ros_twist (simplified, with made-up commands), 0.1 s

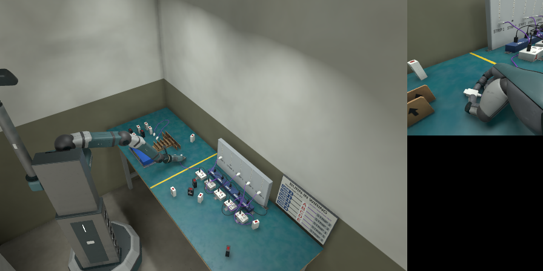R 349 -687 -1, 69 -33 -64, -43 -90 0, 4, tips 18 32 107, 18 58 109, 6 44 64. Base. Camera -1291 -543 1617, 75 -15 -65, -18 -98 1

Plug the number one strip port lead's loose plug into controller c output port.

twist: {linear: {x: 0.000, y: 0.000, z: 0.000}, angular: {x: 0.00, y: 0.00, z: 0.00}}
gripper: {position: 0.000}
thumb: {thumb_x: 0.001, thumb_y: -0.032, thumb_z: 0.012}
index: {index_x: -0.005, index_y: 0.029, index_z: 0.010}
middle: {middle_x: 0.000, middle_y: 0.010, middle_z: 0.002}
cmd_vel: {linear: {x: 0.000, y: 0.000}, angular: {z: 0.00}}
